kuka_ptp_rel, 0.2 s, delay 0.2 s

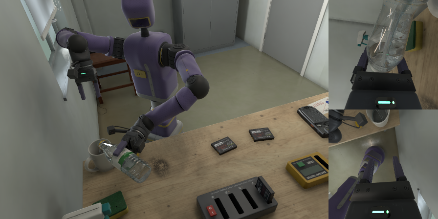R joints 126 27 -96 93 -71 81 -152, 397 -26 225, 25 19 -95, 61 -79 0, 43. L joints 97 45 -121 102 -20 -67 32, 533 185 124, 100 9 1, 1 1 -100, 58. Torso joints 361. Camera 828 558 648, -66 -43 -61, -48 87 -10

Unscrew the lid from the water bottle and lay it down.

L: PTP_REL {A1 0.16, A2 0.08, A3 -0.04, A4 0.18, A5 0.02, A6 -0.06, A7 -0.33}
L: GRIP(47.9)
